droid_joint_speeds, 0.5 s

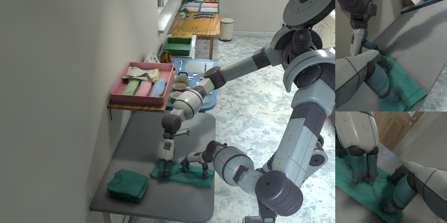R joints 69 17 -83 79 71 -43 -31, 645 175 766, 11 1 -99, 7 100 2, 75, tips 21 10 153, 30 105 155, 6 106 154. L joints 53 61 -84 121 14 -47 59, 486 177 763, 1 0 -100, -91 42 0, 81, tips 20 -7 154, 30 -110 154, 6 -108 155. Torso joints 537. Base. Camera 456 1285 1892, 13 -82 -56, -99 -15 -1

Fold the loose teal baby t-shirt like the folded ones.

[0.00, -0.01, -0.02, 0.03, 0.05, -0.03, -0.10, 0.37, 0.000, 0.000, 0.000, 0.000, 0.000, 0.000, 0.000, 0.000, 0.000, -0.08, -0.01, 0.03, 0.06, -0.12, -0.13, 0.15, 0.32, 0.000, 0.000, 0.000, 0.000, 0.000, 0.000, 0.000, 0.000, 0.000, 0.000, 0.000, 0.000, 0.000]
